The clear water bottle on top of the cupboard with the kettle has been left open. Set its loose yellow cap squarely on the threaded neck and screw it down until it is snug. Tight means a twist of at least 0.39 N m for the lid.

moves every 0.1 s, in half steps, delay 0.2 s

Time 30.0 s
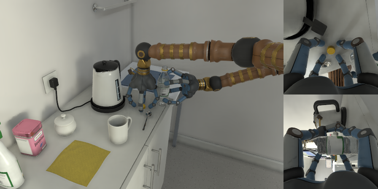C531 R529632486402500481513571431111t500435679i566500679m500565679r434500679e682581461 L502653476500600500513500599059t500540679i540500679m500461679r460500678e593563427

Rt500505500i495500500m500495500r505500500
Rt500505500i495500500m500495500r505500500 Lt500496500i496500500m500504500r504500500
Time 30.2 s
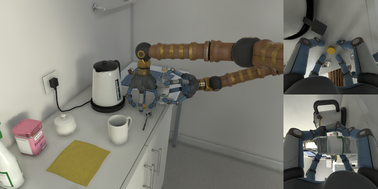C531 R529632486402500481513571431104t500439679i562500679m500562679r438500679e682581461 L502653476500600500512500599059t500540679i541500679m500461679r460500679e593563427

Rt500505500i495500500m500495500r505500500 Lt500495500
Rt500505500i500500501m500495500r505500500 Lt500495500i496500500m500505500r505500500
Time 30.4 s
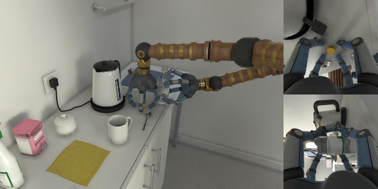C531 R529632486402500481513571431099t500441679i560500679m500560679r440500679e682581461 L502653476500600500512500599059t500540679i541500679m500461679r460500679e593563427

Rt500505500i501500500m500495500r505500500 Lt500495500i496500500m500505500r505500500
Rt500500499m500499500r505500500 Lt500495500i496500500m500505500r504500500
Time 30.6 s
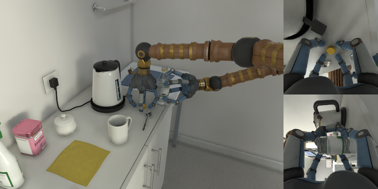C531 R529632486402500481513571431092t500444679i558500679m500556679r444500679e682581461 L502653476500600500513500599053t500536679i537500679m500464679r463500679e593563427

Rm500501500r505500500 Lt500495500i496500500m500505500r505500500
R502498499t500506499i493500499m500494499r505500499 Lt500495500i495500500m500505500r505500500
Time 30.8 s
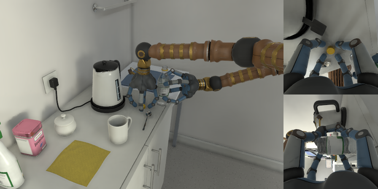C531 R529632486402500481513571431090t500446679i559500679m500555679r446500679e682581461 L502653476500600500513500599048t500534679i536500679m500466679r466500679e593563427

Rt500513497i484500496m500485496r512500496 Lt500495500i495500500m500505500r505500500
Rt500518496i477500494m500477493r521500493 Lt500495500i495500500m500505500r505500500
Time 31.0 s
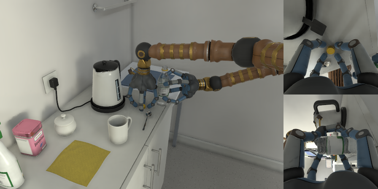C531 R529632486402500481513571430091t500445679i559500679m500555679r447500679e682581461 L502653476500600500513500599042t500531679i533500679m500469679r468500679e593563427

Rt500517495i479501494m501477493r522499493 Lt500495500i495500500m500505500r505500500
Ri482502495m503480494 Lt500495500i495500500m500505500r505500500
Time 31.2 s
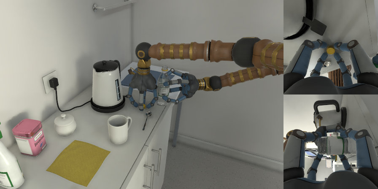C531 R529632486402500481513571430085t500448679i554499678m499552678r448501678e682581461 L502653476500600500513500599037t500528679i530500679m500472679r471500679e593563427

Ri483503495r521497493 Lt500495500i495500500m500505500r505500500
Lt500499500i495500500m500501500r505500500
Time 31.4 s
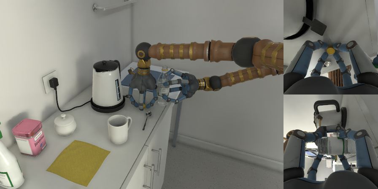C531 R529632486402500481513571430081t500449678i552498678m498550678r450501678e682581461 L502653476500600500513500599031t500525679i527500679m500474679r474500679e593563427

Li495500500r500500499
Lt500496498i496500498m500506498r505500498
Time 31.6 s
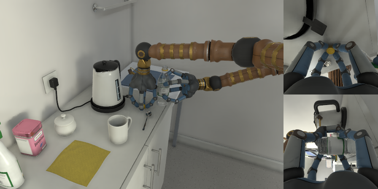C531 R529632486402500481513571430081t500449678i552498678m498550678r450501678e682581461 L502653476500600500513500599029t500523680i525500679m500475680r476500679e593563427

Lt500490495i488500493m500514493r513500493
Ri483504495r520496493 Lt500484492i482500489m500522489r522500489
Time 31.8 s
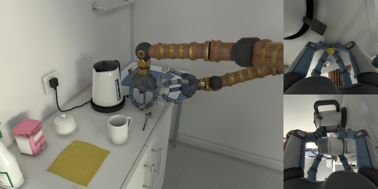C531 R529632486402500481513571430081t500449678i552498678m498550678r450501678e682581461 L502653476500600500513500599029t500524679i523500680m500475679r475500679e593563427

Lt500484491i479500488m500523487r523500487
Li480500489
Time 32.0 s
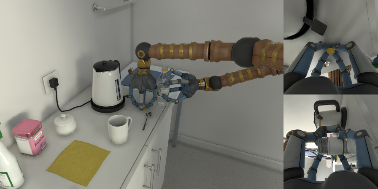C531 R529632486402500481513571430081t500449678i552498678m498550678r450501678e682581461 L502653476500600500513500599027t500522679i522500678m500476679r477500679e593563427

Lt500485492
Rm504482494r520495493
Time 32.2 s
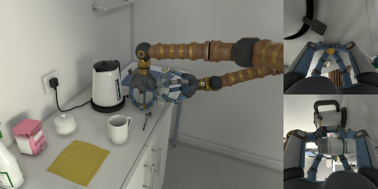C531 R529632486402500481513571430081t500449678i552498678m498550678r450501678e682581461 L502653476500600500513500599026t500522678i522500678m500477679r477500678e593563427

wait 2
Ri484505495m505482494r521494493 L503480498t500478488i471500482m499532480r531500481
L503454498t500475485i467500478m499536476r535499477
L502424499r535499476
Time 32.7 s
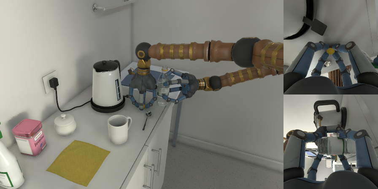C531 R529632486402500481513571430081t500449678i552498678m498550678r450501678e682581461 L502653476500600500513500599025t500521678i522500678m500477679r477500678e593563427

L502404499500498500500m500537475e501454509
L503396501500496500500i467500478e495446511
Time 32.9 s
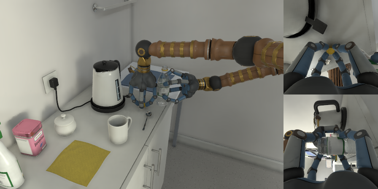C531 R529632486402500481513571430081t500449678i552498678m498549678r450500678e682581461 L502649476500600500513500599025t500521678i522500678m500477679r478500678e595561428

L503396498499492498500e493446507
L502396496499486498500
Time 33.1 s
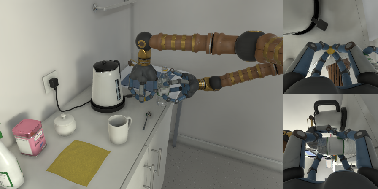C531 R529632486402500481513571431081t500449678i552498678m498549678r450500678e682581461 L502638476500600500512500599025t500521678i522500678m500477679r478500678e596556429

L502396499500482500500
Ri484506496m506482495r521493493 L502396499498480501500
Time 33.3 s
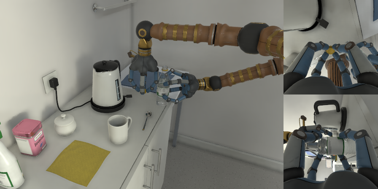C531 R529632486402500481513571431081t500449678i552498678m498549678r450500678e682581461 L502627476500600500509500600025t500521678i522500678m500477679r478500678e597550430

L503398501497478499500e486444500
L515402504499474498500
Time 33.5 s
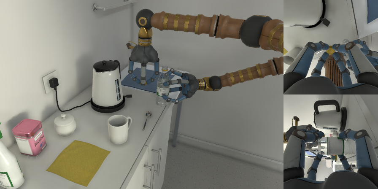C531 R529632486402500481513571431081t500449678i552498678m498549678r450500678e682581461 L502616476500600501502499600025t500521678i522500678m500477679r478500678e598544431

L530410509500470500500
L556438518500466500500
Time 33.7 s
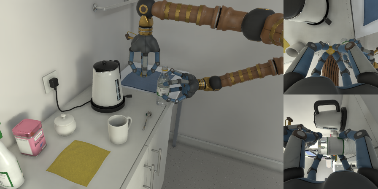C531 R529632486402500481513571431081t500449678i552499678m498549678r450500678e682581461 L502605476500600500494500600025t500521678i522500678m500477679r478500678e598538431

L577468528499466498500
Rt499515495r521492492 L587494533497468499500e551498504
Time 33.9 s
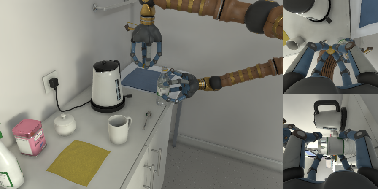C531 R529632486402500481513571431081t500449678i552499678m498549678r450500678e682581461 L505595477500600500482499598025t500521678i522500678m500477679r478500678e600533431

L585506532498472501500e553502503
L566506523500478500500
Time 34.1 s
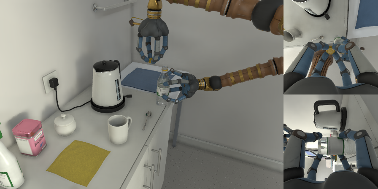C531 R529632486402500481513571431081t500449678i552499678m498549678r450500678e682581461 L513591480500600501469499595025t500521678i522500678m500477679r478500678e606532432

L542504512499486498500
L518500505
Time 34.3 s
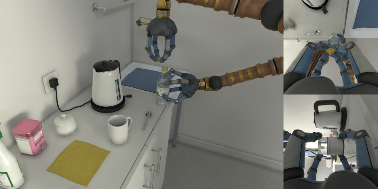C531 R529632486402500481513571431081t500449678i552499678m498549678r450500678e682581461 L520591483500600500461500592025t500521678i522500678m500477679r478500678e614531432

hold
hold
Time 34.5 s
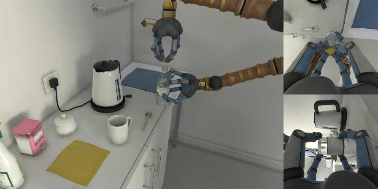C531 R529632486402500481513571431081t500449678i552499678m498549678r450500678e682581461 L527592486500600500453500588025t500521678i522500678m500477679r478500678e617532432

R503500498t499515496m507483495r521491493
hold
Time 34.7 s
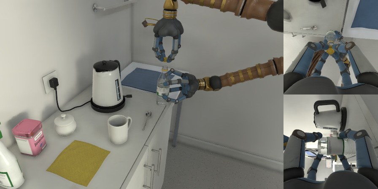C531 R529632486402500481513571431081t500449678i552499678m498549678r450500678e682581461 L528592486500600499453501588025t500521678i522500678m500477679r478500678e617532432

Lm498537475
L502500499
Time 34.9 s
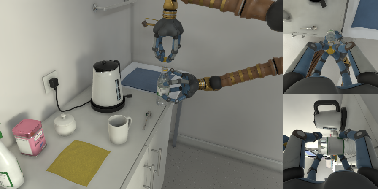C531 R529632486402500481513571431081t500449678i552499678m498549678r450500678e682581461 L528592486500600499453501588025t500521678i522500678m500477679r478500678e617532432

L502504499
L502508499
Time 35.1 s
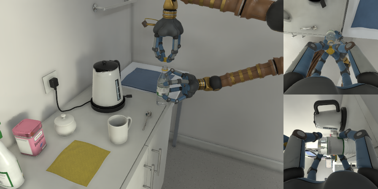C531 R529632486402500481513571431081t500449678i552499678m498549678r450500678e682581461 L528592486500600499453501588025t500521678i522500678m500477679r478500678e617532432

L502508499
Rt499516495i483507495r521490492 L502508499
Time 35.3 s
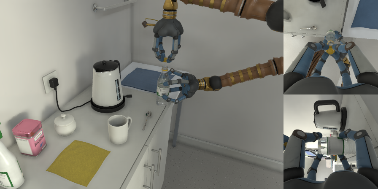C531 R529632486402500481513571431081t500449678i552499678m498549678r450500678e682581461 L528593486500600499453501588025t500521678i522500678m500477679r478500678e617532432

L502510499
Rt499515495m508483494 L502510499
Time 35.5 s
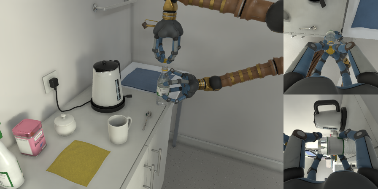C531 R529632486402500481513571431081t500449678i552498678m498549678r450500678e682581461 L528594486500600499453501588025t500521678i522500678m500477679r478500678e617533432

L502508499
L501508497501500502500
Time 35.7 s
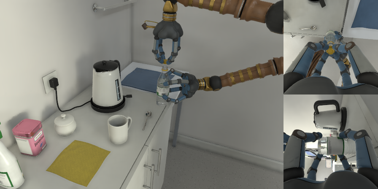C531 R529632486402500481513571431081t500449678i552499678m498549678r450500678e682581461 L528595486500600499453501588025t500521678i522500678m500477679r478500678e617534432

L501510497
L502510499
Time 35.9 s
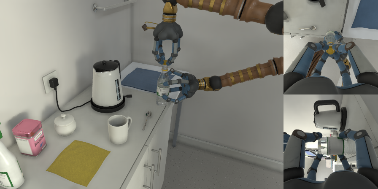C531 R529632486402500481513571431081t500449678i552499678m498549678r450500678e682581461 L528596486500600499453501588025t500521678i522500678m500477679r478500678e617535432

L502510499m500537475r535498477
L501508497
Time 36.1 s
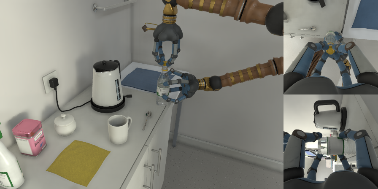C531 R529632486402500481513571431081t500449678i552499678m498549678r450500678e682581461 L528597486500600500453500588025t500521678i522500678m500477679r478500678e618535432

L501508497
L502508499
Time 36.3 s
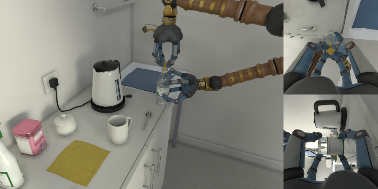C531 R529632486402500481513571431081t500449678i552499678m498549678r450499678e682581461 L528599486500600500453500588025t500521678i522500678m500477679r478500678e618536432

L502510499
L501508497
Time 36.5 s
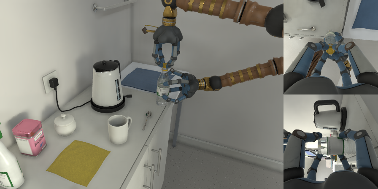C531 R529632486402500481513571431081t500449678i552499678m498549678r450499678e682581461 L528600486500600500453500588025t500521678i522500678m500477679r478500678e618537432

L501504497
hold
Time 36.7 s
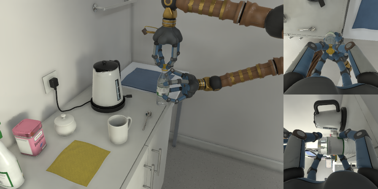C531 R529632486402500481513571431081t500449678i552499678m498549678r450499678e682581461 L528601487500600500453500588025t500521678i522500678m500477679r478500678e618538432

hold
L502502499500512500500
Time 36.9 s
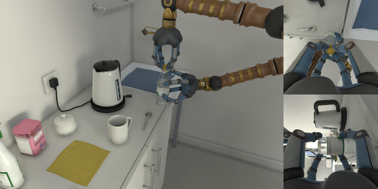C531 R529632486402500481513571431081t500449678i552499678m498549678r450499678e682581461 L528601486500600500453500588025t500521678i522500678m500477679r478500678e618538432

L503502498500536500500
Rt499515495m509483495r521490492 L502502496500554500500
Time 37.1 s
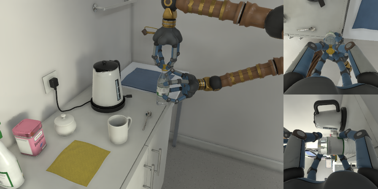C531 R529632486402500481513571431081t500449678i552499678m498549678r450499678e682581461 L528601486500600500453500588025t500521678i522500678m500477679r478500678e618538432

Rt499515495 L502504496500562500500t499476485i467499478m499538474
Rt499515495i483508495 L501504497500564500500
